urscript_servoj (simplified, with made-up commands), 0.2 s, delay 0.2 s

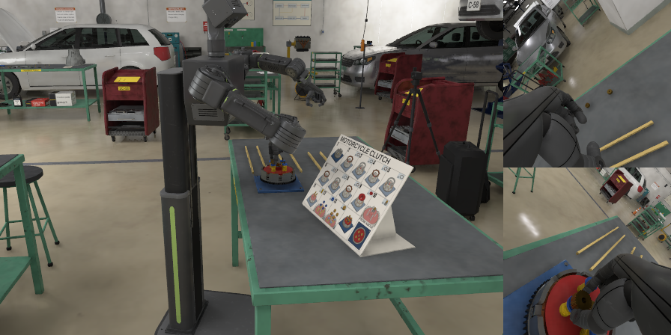R joints 62 10 -97 109 73 -54 -23, 251 133 961, 0 -1 -100, -49 87 0, 10, tips 14 23 104, 14 55 105, 5 38 53, -9 36 47, -18 35 43. L joints 60 102 -62 132 60 -66 65, 402 421 1138, 0 0 -100, -91 -42 0, 16, tips 14 -19 91, 14 -59 91, 5 -37 62, -8 -33 56, -18 -33 50. Torso joints 851. Base. Camera 474 -1608 1504, -17 94 -31, 98 18 0
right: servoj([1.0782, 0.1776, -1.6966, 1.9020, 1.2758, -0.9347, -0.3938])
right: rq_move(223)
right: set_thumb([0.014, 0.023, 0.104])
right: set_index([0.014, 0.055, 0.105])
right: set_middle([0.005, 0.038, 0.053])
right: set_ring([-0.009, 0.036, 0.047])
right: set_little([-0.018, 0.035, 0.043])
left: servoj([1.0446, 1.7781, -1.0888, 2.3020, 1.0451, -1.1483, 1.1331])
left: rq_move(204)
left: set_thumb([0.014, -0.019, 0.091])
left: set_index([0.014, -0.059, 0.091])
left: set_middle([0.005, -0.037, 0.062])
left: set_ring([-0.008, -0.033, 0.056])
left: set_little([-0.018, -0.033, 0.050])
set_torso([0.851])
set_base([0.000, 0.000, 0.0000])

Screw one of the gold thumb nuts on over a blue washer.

right: servoj([0.9982, 0.2259, -1.6727, 2.0122, 0.9353, -0.9658, 0.0554])
right: rq_move(255)
right: set_thumb([0.016, 0.040, 0.099])
right: set_index([0.015, 0.039, 0.099])
left: servoj([1.0446, 1.7770, -1.0883, 2.3017, 1.0447, -1.1497, 1.1332])
left: set_little([-0.018, -0.033, 0.049])
